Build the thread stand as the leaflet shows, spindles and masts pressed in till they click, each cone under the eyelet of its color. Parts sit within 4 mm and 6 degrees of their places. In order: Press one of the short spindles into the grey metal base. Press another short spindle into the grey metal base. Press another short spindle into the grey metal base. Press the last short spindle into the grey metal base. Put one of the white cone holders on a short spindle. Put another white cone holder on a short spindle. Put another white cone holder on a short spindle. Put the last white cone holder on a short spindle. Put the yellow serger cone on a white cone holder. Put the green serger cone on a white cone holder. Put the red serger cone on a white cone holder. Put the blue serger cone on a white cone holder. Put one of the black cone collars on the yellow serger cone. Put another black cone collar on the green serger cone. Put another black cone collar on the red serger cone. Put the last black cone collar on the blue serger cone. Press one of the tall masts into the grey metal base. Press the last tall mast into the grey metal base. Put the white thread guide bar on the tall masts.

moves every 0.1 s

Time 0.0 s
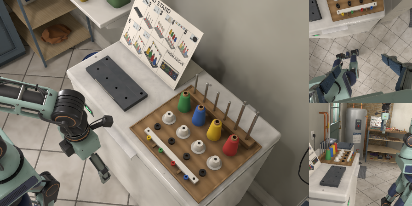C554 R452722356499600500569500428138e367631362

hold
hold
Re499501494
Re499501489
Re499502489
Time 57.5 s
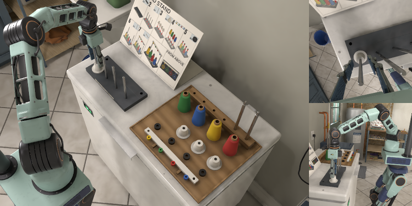C554 R434777511500600499562500422054e403672438

R502449498
R504448497
R506448495
R509449491
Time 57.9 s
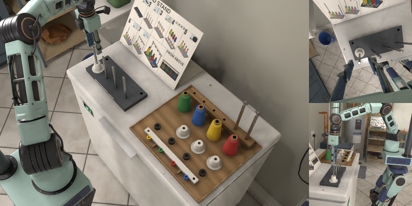C554 R435755510500600500562500422054e404662431

R515452486
R521459482e506484485
R527473477
R532488472
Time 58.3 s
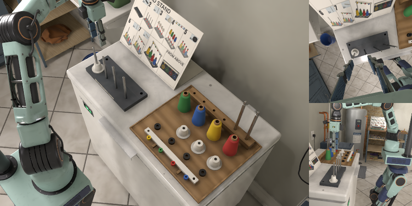C554 R442738503500600500562500422054e407654423

R536502468
R538512467499500500504
R538517466
R538517467500500499500
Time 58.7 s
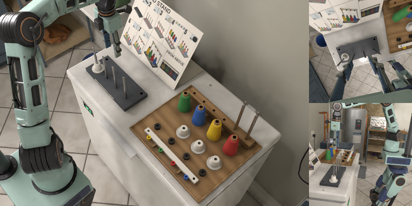C554 R460741488499600499562500422058e413649417

R538517466
R538517467e512497496
R538518467e513499498
R537517467e515499498
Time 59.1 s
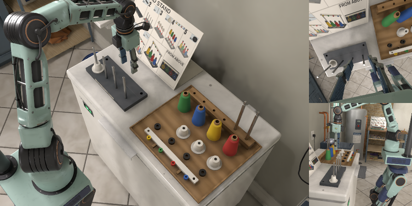C554 R476748473500600500562500422058e419647415

R538517466e517500499
R537517467e518501500
R537517467e520503500
R537517467e521504501
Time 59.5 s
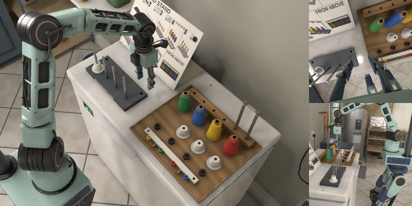C554 R493756458500600500562500422058e428647414

R537517466e523506502
R538517466e524507502
R538517466500499500500e526508501
R538518466e528509501
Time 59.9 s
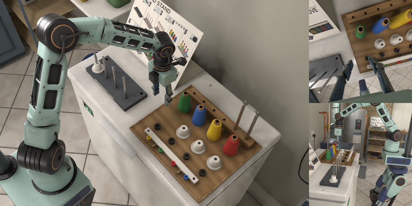C554 R507763445499600500562500422058e439650415

R538517467e528510500
R537518467
R534522470
R528526475
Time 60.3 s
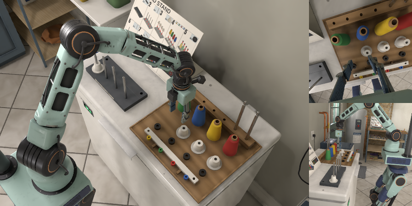C554 R525772429499600500563501422058e452656415

R517526484
R507522493
R502514498
R501507500
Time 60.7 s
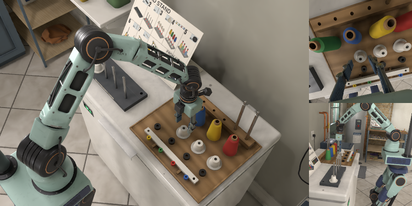C554 R530781425499600500563500422058e459661416

R500503500
hold
hold
R499500500
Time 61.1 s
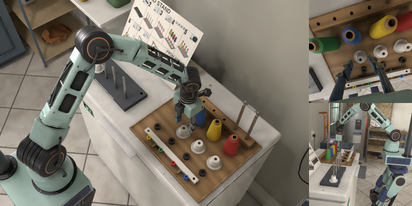C554 R529782425500600500563500422058e459661416

hold
hold
R500509500
R500518500500500500492
